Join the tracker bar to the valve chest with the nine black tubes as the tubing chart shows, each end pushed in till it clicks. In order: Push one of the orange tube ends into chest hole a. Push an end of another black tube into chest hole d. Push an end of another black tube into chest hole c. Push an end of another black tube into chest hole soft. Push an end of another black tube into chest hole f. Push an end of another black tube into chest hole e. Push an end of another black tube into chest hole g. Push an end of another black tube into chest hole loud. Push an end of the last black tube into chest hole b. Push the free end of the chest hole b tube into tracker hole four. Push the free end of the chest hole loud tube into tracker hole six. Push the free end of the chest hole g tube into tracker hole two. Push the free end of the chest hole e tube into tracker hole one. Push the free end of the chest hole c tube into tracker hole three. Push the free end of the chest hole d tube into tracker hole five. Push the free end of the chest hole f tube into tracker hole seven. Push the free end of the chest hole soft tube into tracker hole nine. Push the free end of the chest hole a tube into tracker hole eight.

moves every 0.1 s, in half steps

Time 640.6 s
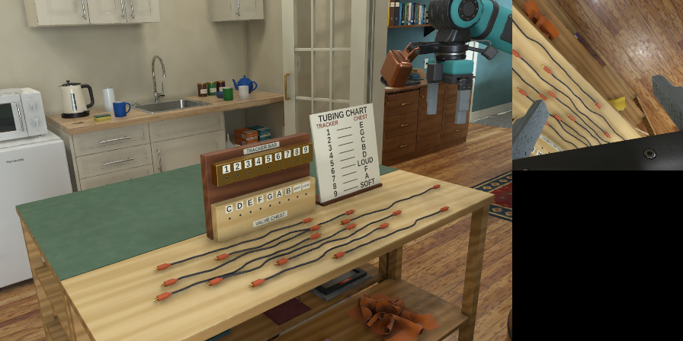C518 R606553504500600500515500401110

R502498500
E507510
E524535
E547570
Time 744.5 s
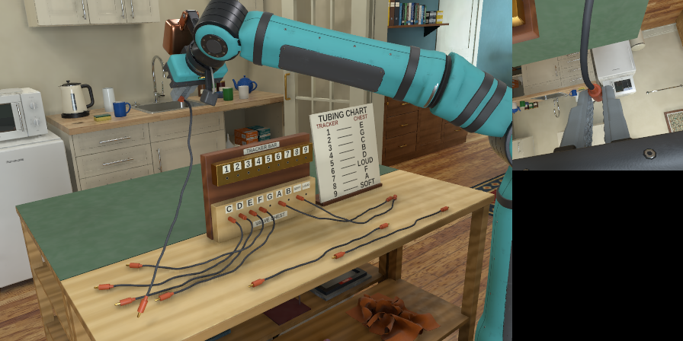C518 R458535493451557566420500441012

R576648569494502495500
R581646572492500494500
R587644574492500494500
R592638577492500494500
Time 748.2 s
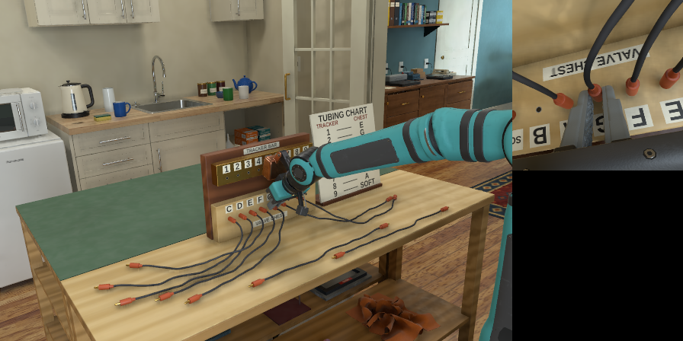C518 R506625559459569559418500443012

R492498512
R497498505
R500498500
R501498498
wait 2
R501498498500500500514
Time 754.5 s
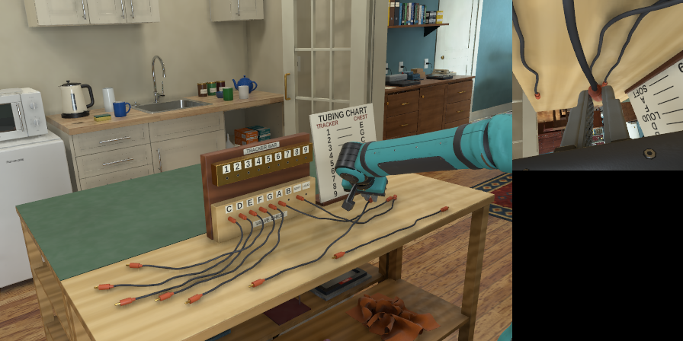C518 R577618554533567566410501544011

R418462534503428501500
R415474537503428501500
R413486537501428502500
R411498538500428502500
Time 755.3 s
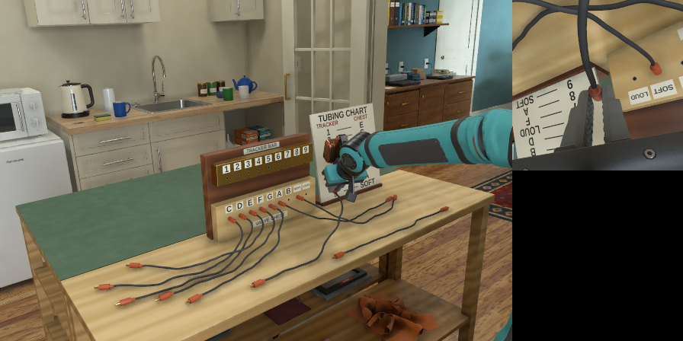C518 R551616566480568571404501472011

R437538546501444502500
R446538546501450503500
R456538543501460503500
R470528534502472501500
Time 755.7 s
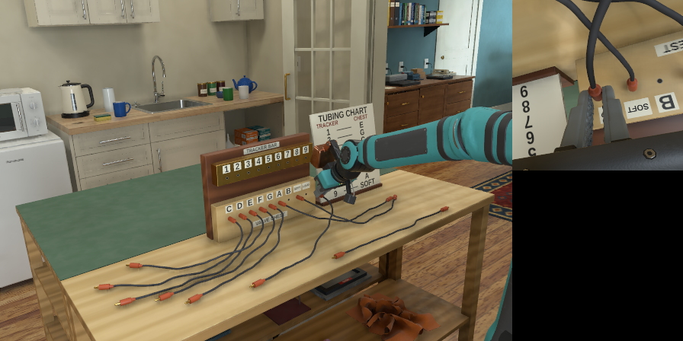C518 R542622573461568562415500447011

R480518521502484501500
hold
hold
hold
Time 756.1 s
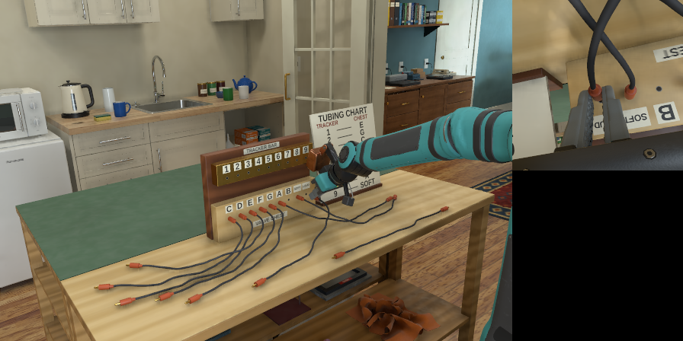C518 R539625575456567560419500441011

R503498500
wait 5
R500498500
R496496505
R494496508
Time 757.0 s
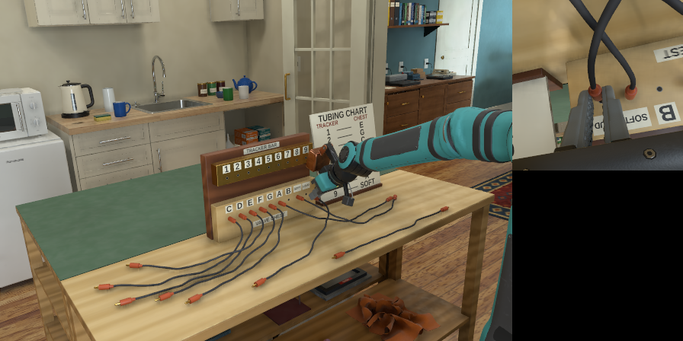C518 R539625576456567560419500441011

R492496511
R492498511
R493498512
R495498511
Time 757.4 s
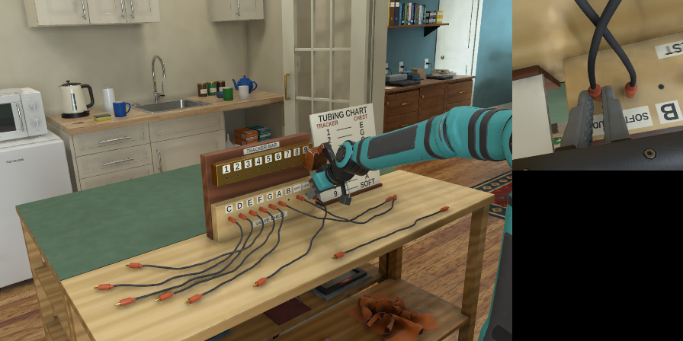C518 R537625578456567560419500441011

R495496511
R493496510
R492496511
R491496513
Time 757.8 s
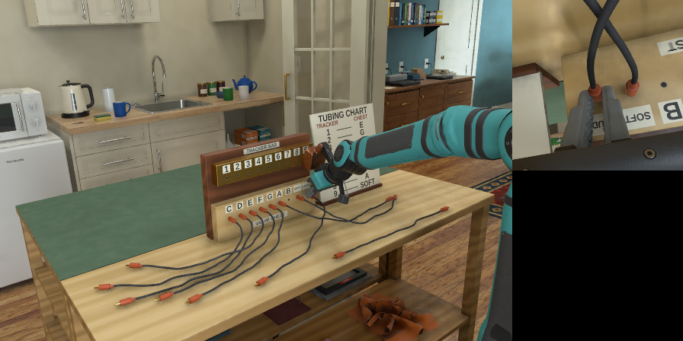C518 R536625579457567560419500441011

R491496513
R492496511
R492496511
R496496505
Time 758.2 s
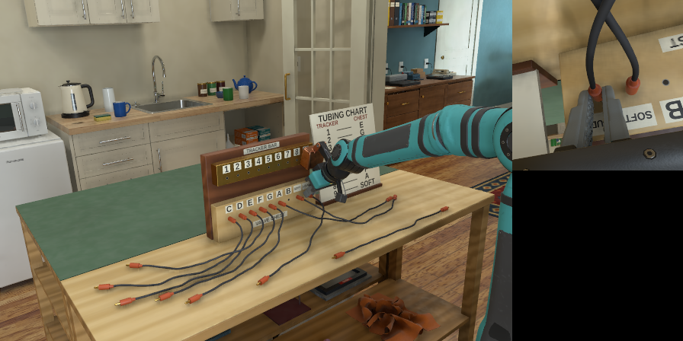C518 R535625581457568559419500441011

R500496500
R501496498
hold
hold
R501496498500500500500
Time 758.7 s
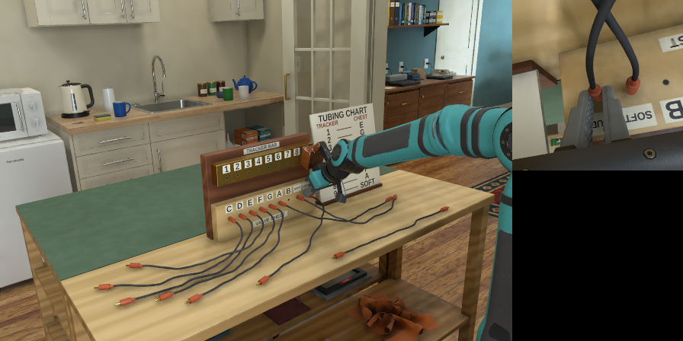C518 R535625581457568560419500441011

hold
hold
hold
hold
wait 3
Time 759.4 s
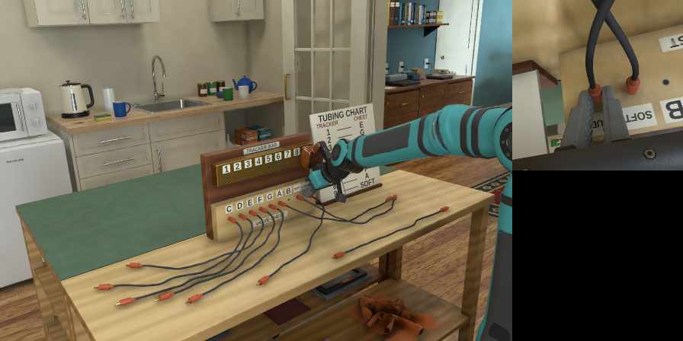C518 R535625581457568559419500441011

R501496498500500500515
hold
hold
R504498498
hold
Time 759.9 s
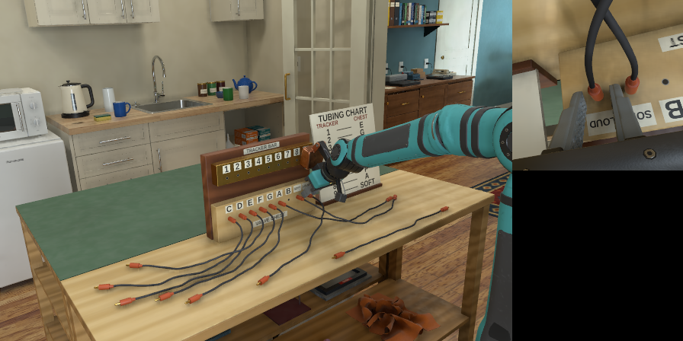C518 R535625581457568559419500441026

R507488490502498501500
R513476482503494502500
R523454462500484503500
R530436445500470503500
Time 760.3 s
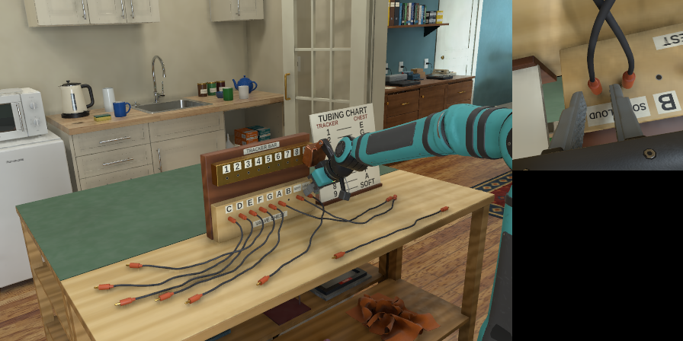C518 R537621578454567558422500438026

R536420424499452502500
R537412406502438501500
R535416393501430501500
R531426385501426501500
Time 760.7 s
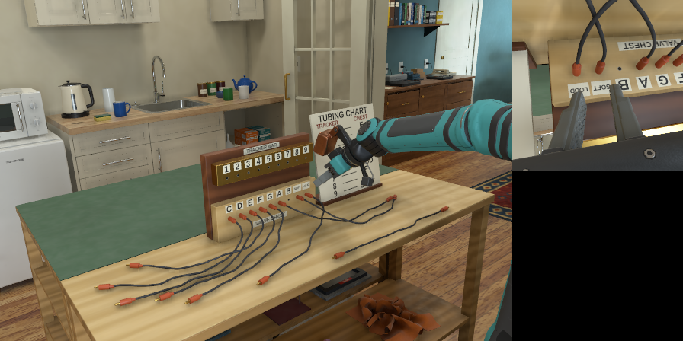C518 R542609564439567542444500417026

R529442378500424500500
R528458376498424501500
R526478374498424501500
R527494373498424501500
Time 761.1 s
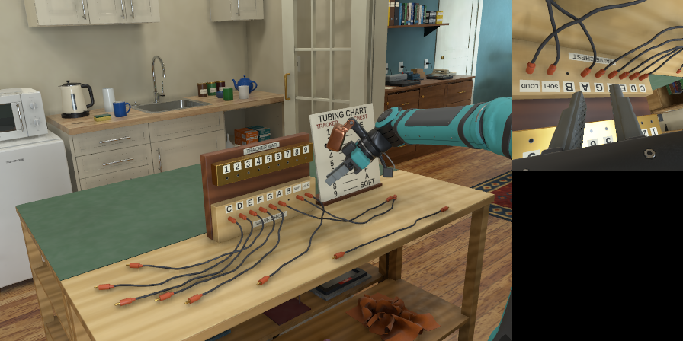C518 R546603545427567515481501402026

R524514374498424500500
R524530375498424500500
R522550379498424500500
R522570385498424500500
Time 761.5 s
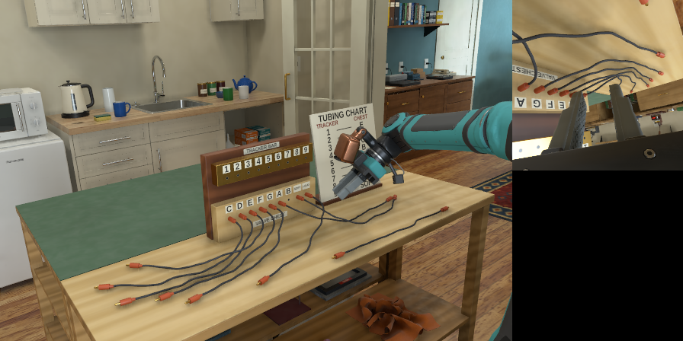C518 R549608526427567486520501402026

R521586398498428500500
R517596416496434499500
R513592439496444499500
R510582459498458499500
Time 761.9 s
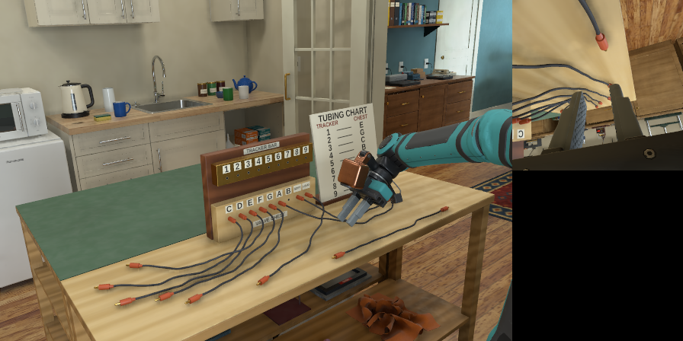C518 R551621514436567462551501414026

R506560476498472499500
R505536489
R503516495
hold
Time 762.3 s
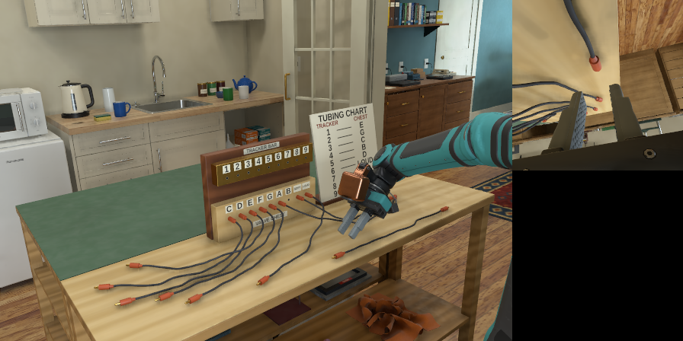C518 R552628512440567456559500419026

hold
hold
R488526486
R475550477
R467562471
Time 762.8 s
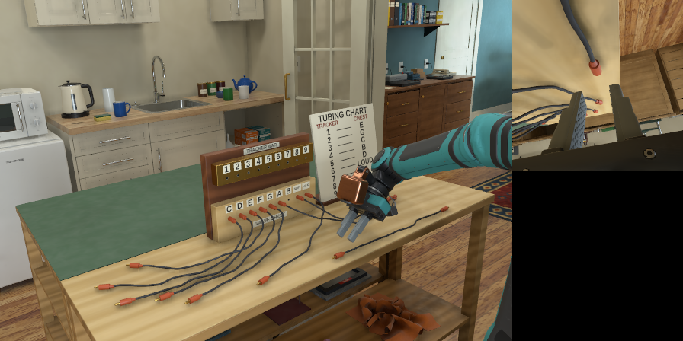C518 R550631511440567456559500419026

R470556473
R481540481
R491524489
hold
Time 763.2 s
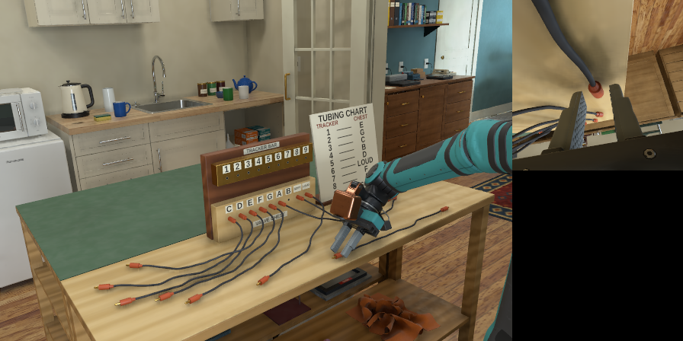C518 R546639507440567456559500419026

hold
hold
hold
R501498498501500498474
hold
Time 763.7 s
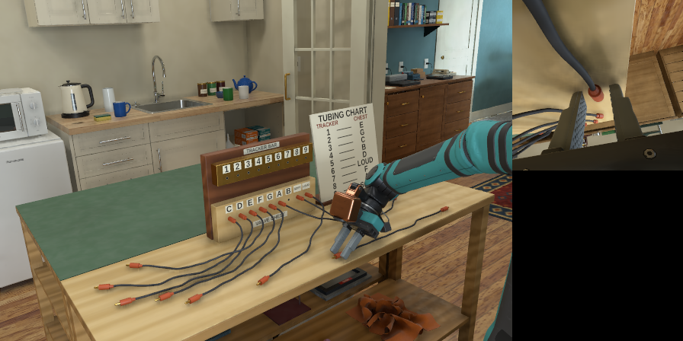C518 R546639507440567456559500419026

hold
hold
R503496500
R503492500
R502478501499504502500
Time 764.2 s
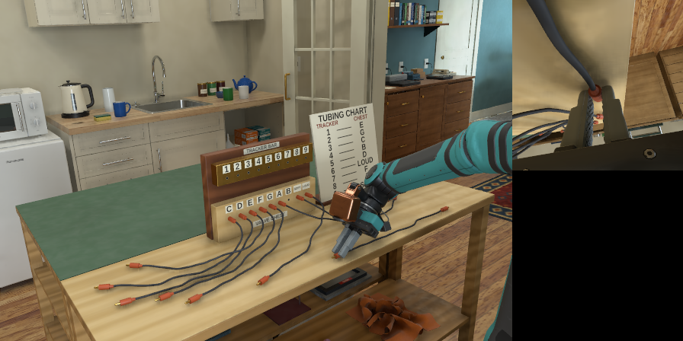C518 R546639507440567456559500419011

R500460503499510502500
R499438512502522501500
R494420523502536501500
R489410538502550501500
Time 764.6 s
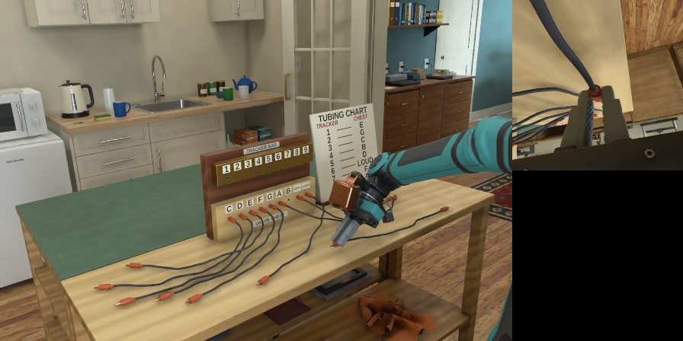C518 R546632509437567462551500414011

R483410555500562500500
R480418570501568503500
R477432581501570503500
R475444588501572503500
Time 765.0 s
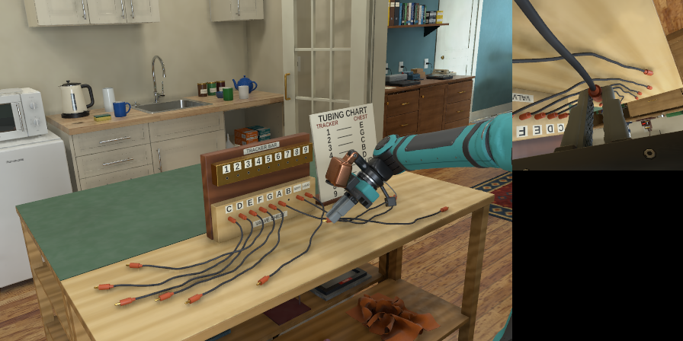C518 R542618520427567488516499401011

R472458592502572500500
R471470595502572500500
R470482597502572500500
R469492597502572502500
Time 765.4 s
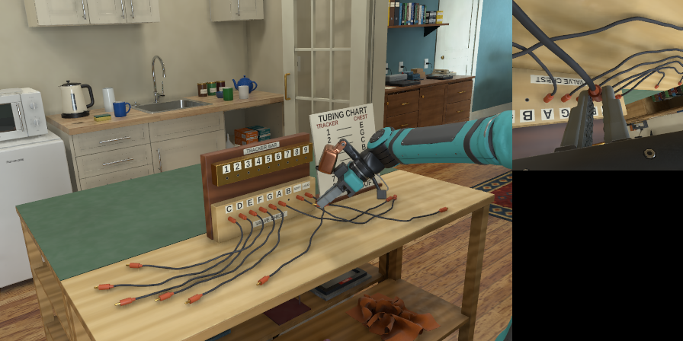C518 R537614535428568515479499402011

R470504598502572502500
R467514600502572501500
R465524601502572499500
R462532596502570499500
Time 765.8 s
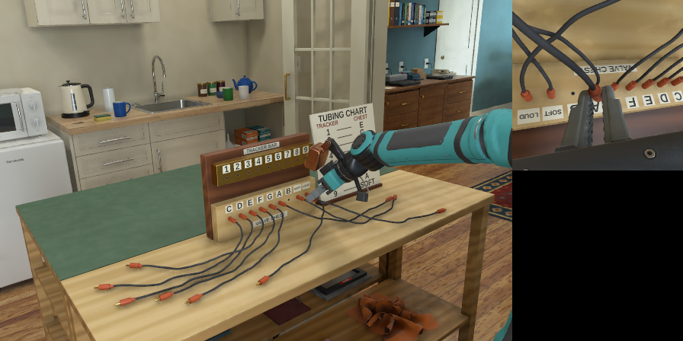C518 R532616550439568541444499417011

R461540590503566501500
R462540576504556502500
R466538561504542502500
R473528543504528501500
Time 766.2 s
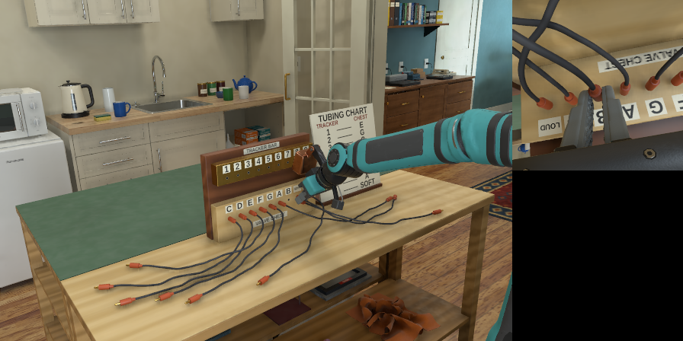C518 R526623562453567557422500437011

R484518526502516501500
R493508512
hold
hold
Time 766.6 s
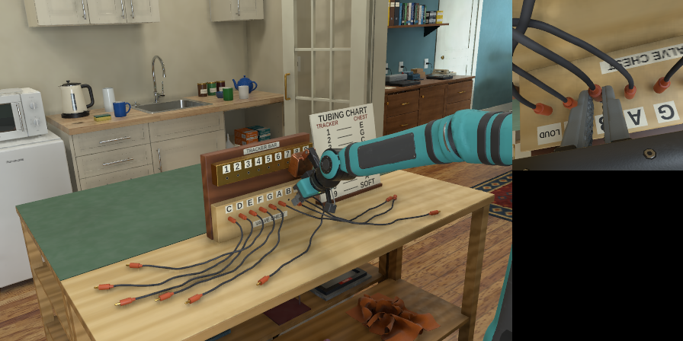C518 R525625565456567560419500441011

hold
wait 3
R500498500
R498498506
R496498509
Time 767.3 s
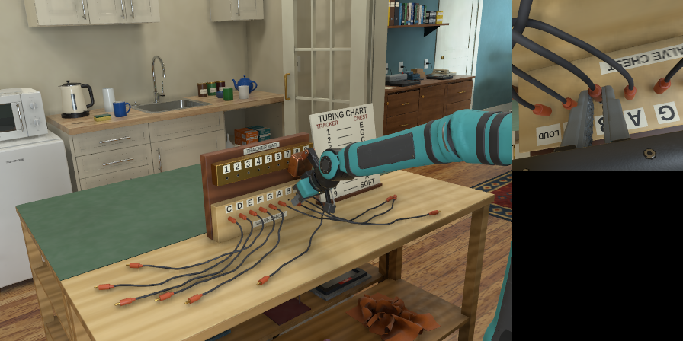C518 R524625565456567560419500441011

R495498511
R495498511
R492496511
R492496511
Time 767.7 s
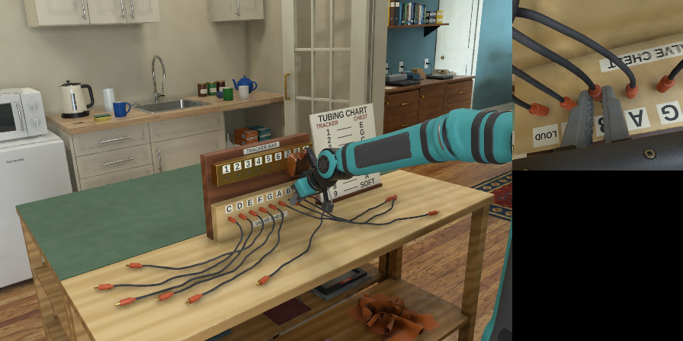C518 R523625567456567560419500441011

R492496511
R492498511
R493498512
R493498512
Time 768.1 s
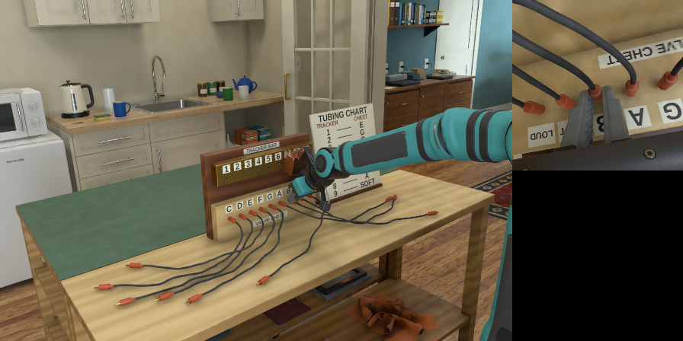C518 R522625569456567560419500441011

R491498513
R491498513
R492498511
R493498510
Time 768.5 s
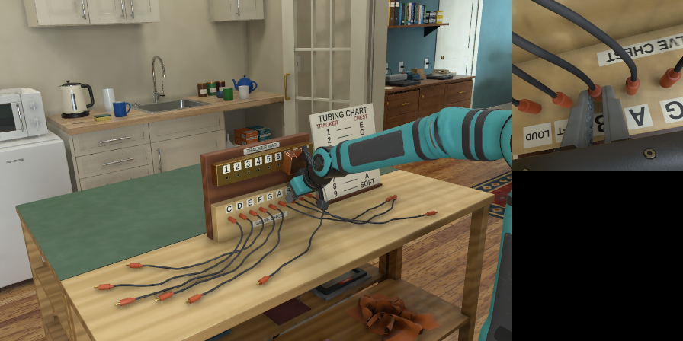C518 R520625570456567560419500441011

R498498503
R500498500
R501498498
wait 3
R503496500
hold
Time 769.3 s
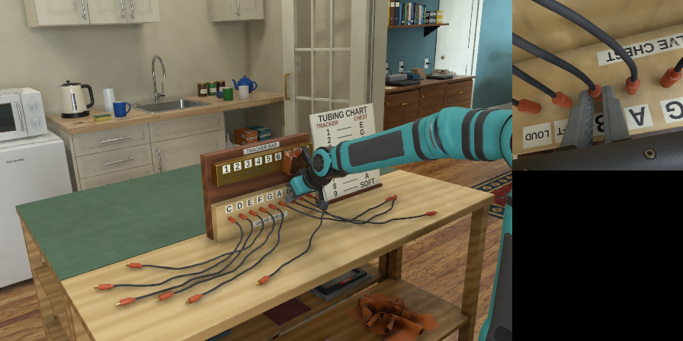C518 R520625570456567560419500441011

hold
hold
hold
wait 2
R501496498500500500515
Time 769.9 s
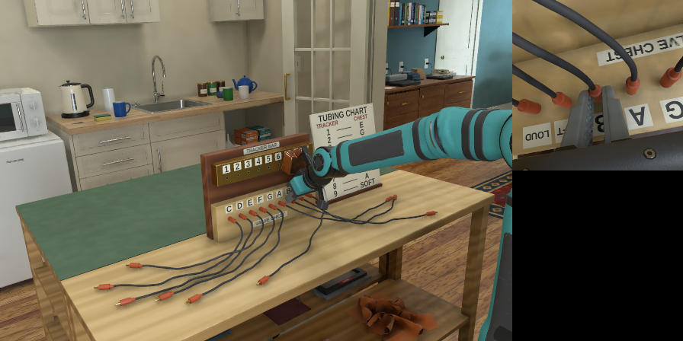C518 R520625570456567560419500441011

hold
hold
hold
R505496496
R508488489
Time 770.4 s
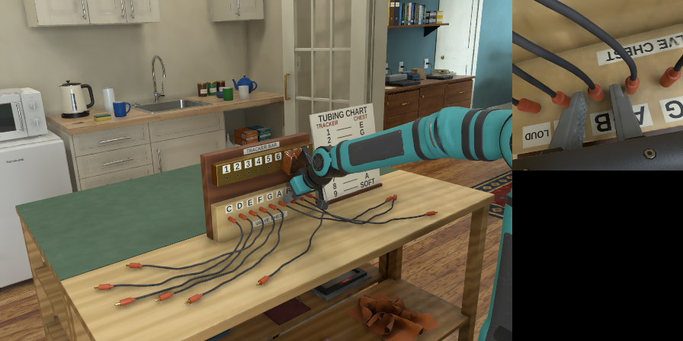C518 R521625570456567560419500441026

R515478479
R527458460
R537440440
R547424415
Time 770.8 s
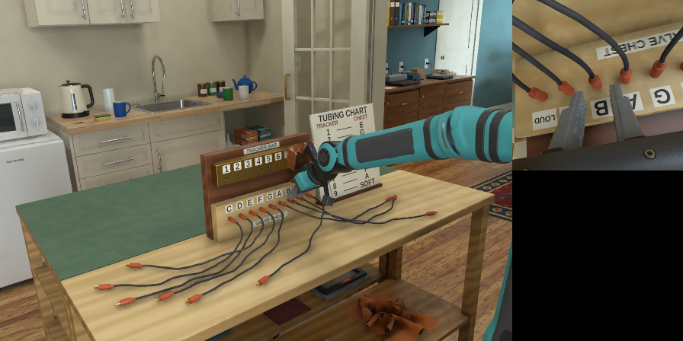C518 R524619564456567560419500441026

R552414395
R555410381
R556408373
R556410370
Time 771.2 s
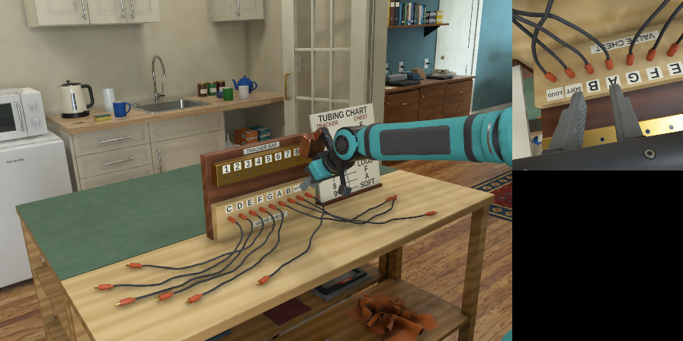C518 R531607549456567560419500441026

R555412367
R554416366
R554416366
R554418366
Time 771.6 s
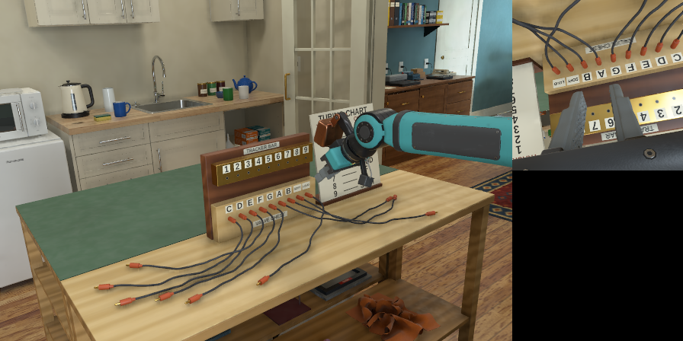C518 R540592526456567560419500441026

R552418367
R549424375
R544430386
R536444407
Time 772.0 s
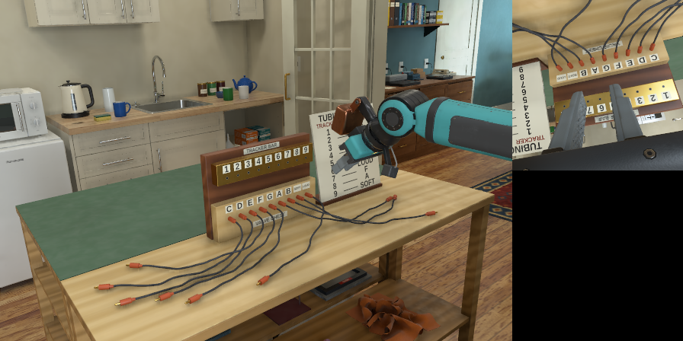C518 R548581506456567560419500441026

R527456428
R517472456
hold
R503494492
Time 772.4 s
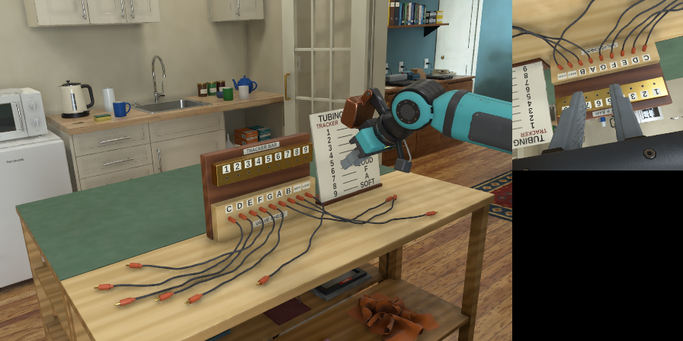C518 R550576499456567560419500441026

hold
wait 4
R499500504
hold
hold
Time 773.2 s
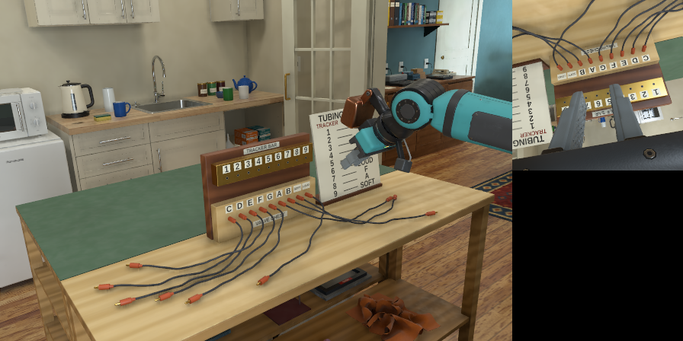C518 R550576499456567560419500441026

hold
R500500503
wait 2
R519510519500506500500
R537520537500512500500
R564536561500528500500
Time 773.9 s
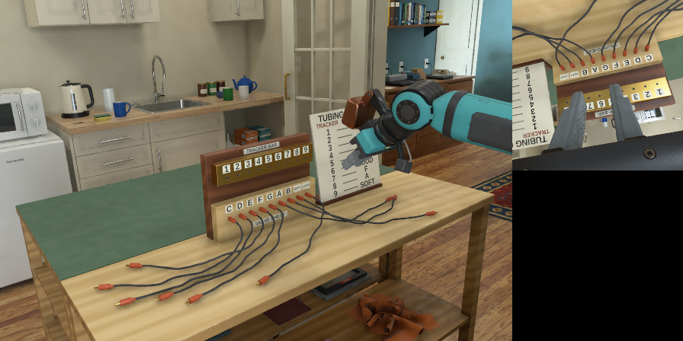C518 R552577501457567561418500443026

R581546579501544498500
R595554591501560498500
R603558598501570498500
R604560598501574498500
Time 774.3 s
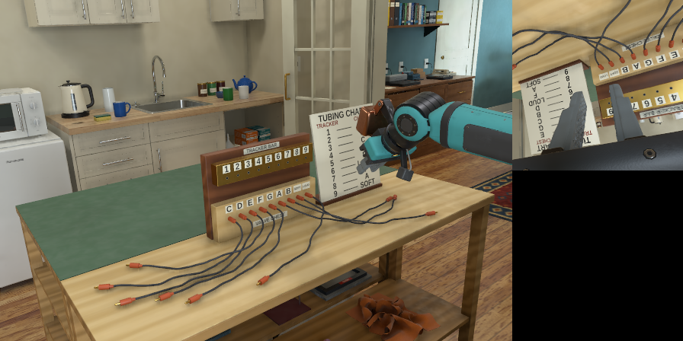C518 R563584511471567568408500461026

R601558597503576499500
R600558594502576499500
R597554592502576498500
R597554592500576498500
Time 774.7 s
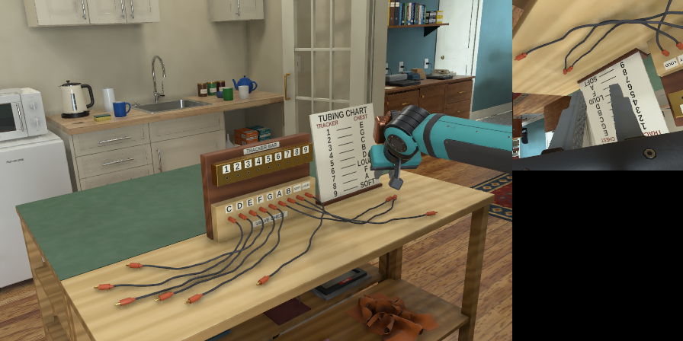C518 R580594528503567574400500504026

R594554590500576498500
R596556589502576498500
R594558588501576498500
R595558589501576497500
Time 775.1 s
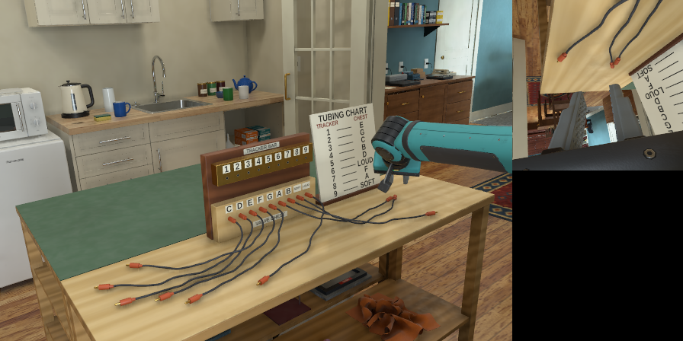C518 R595603541531567567409500543026

R595560590502576499500
R598564590502576499500
R598570592502576499500
R595576587500572497500
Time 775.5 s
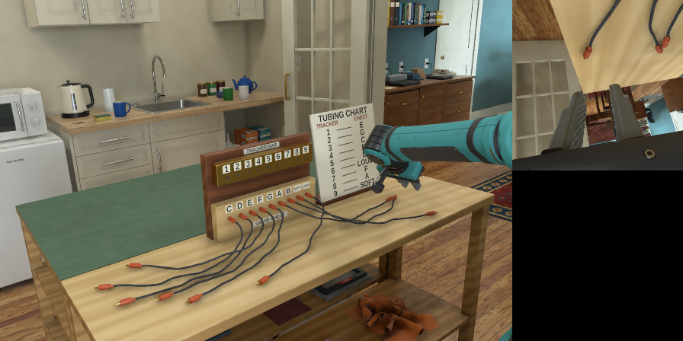C518 R609613555555567550433499574026

R586578580500566497500
R568574563500552497500
R549566542501538498500
R529546522501524498500
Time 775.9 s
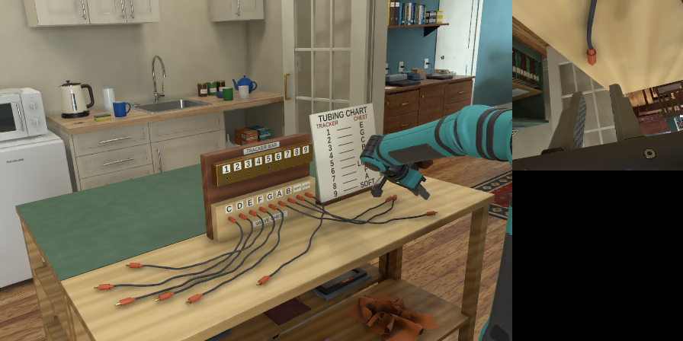C518 R621624566568567530459500591026

R514528508
hold
hold
hold
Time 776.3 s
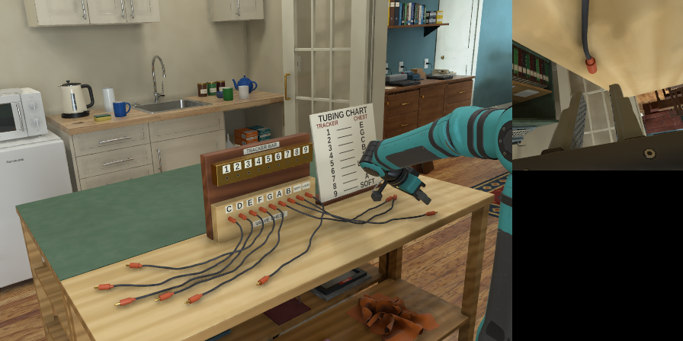C518 R622628567570567527464500593026

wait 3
R503496497
R504496495
hold
hold
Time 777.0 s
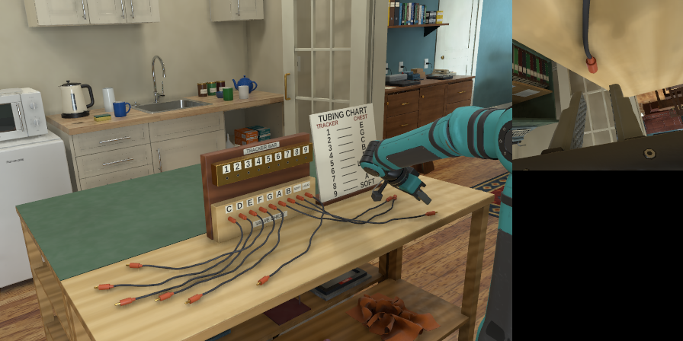C518 R622628567570567527464500593026

hold
hold
R518526503500506500500
R533550509500510500500
R543564512499514502500
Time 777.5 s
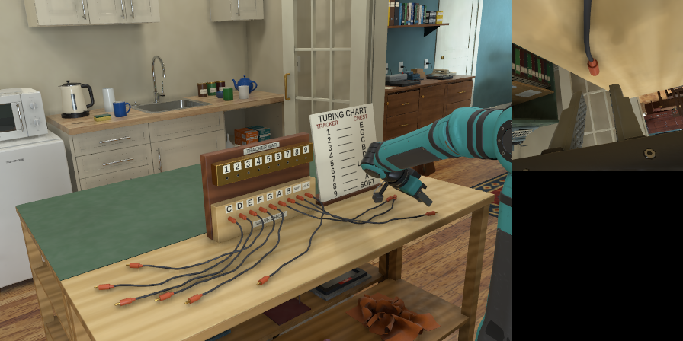C518 R624631567570567525466500594026

R539556510499512502500
R526538505
R515524500500504500500
R506512500
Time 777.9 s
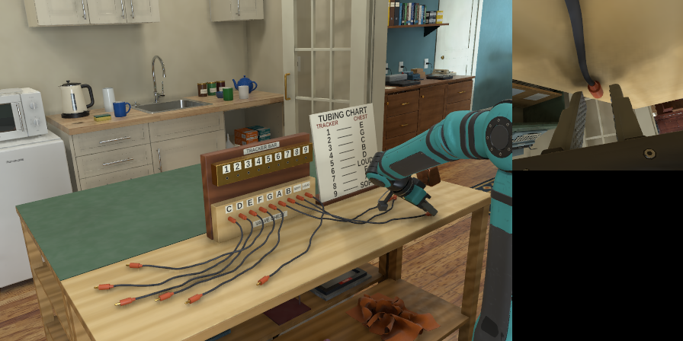C518 R629638568571567522471500596026

hold
hold
hold
hold
R502498499500500500474
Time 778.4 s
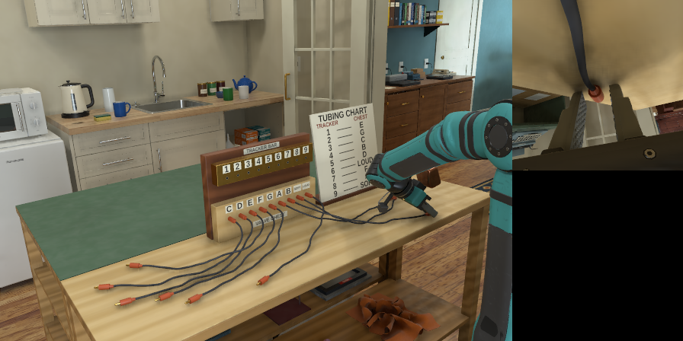C518 R629639569571567521471500596026

hold
hold
hold
R501496498
R501492498
